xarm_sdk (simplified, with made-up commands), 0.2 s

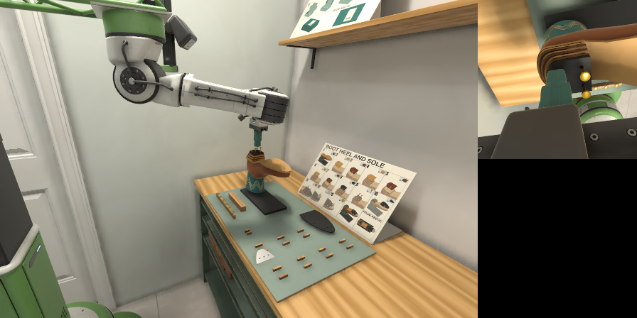R 828 197 1068, 0 0 -100, 0 -100 0, 0. Base. Camera 287 -680 1365, 42 84 -35, 90 -44 2
arm.set_servo_cartesian([828.1, 196.8, 1067.8, -179.9, 0.0, -0.1])
arm.set_gripper_position(0)
base.move(0.0, 0.0, 0.0)

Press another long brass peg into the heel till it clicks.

arm.set_servo_cartesian([826.9, 196.5, 1049.5, -180.0, 0.1, -0.2])
arm.set_gripper_position(4)
base.move(0.1, 0.0, 0.0)
